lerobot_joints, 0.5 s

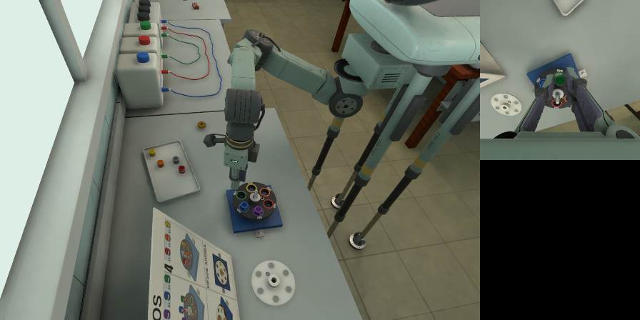R joints 17 114 -81 91 -66 98 103, 654 280 934, 0 0 -100, -42 -91 0, 19. Torso joints 550. Base. Camera 764 739 1541, -16 -65 -75, -98 18 6
{"j1.pos": 16.5, "j2.pos": 113.8, "j3.pos": -81.2, "j4.pos": 91.4, "j5.pos": -66.0, "j6.pos": 97.7, "j7.pos": 103.1, "grip.pos": 16, "t1.pos": 550.2, "forward.pos": 0.0, "left.pos": 0.0, "turn_left.pos": 0.0}

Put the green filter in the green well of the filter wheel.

{"j1.pos": 16.3, "j2.pos": 113.2, "j3.pos": -82.6, "j4.pos": 95.2, "j5.pos": -66.1, "j6.pos": 94.6, "j7.pos": 111.6, "grip.pos": 12, "t1.pos": 550.8, "forward.pos": -0.2, "left.pos": 0.0, "turn_left.pos": 0.0}
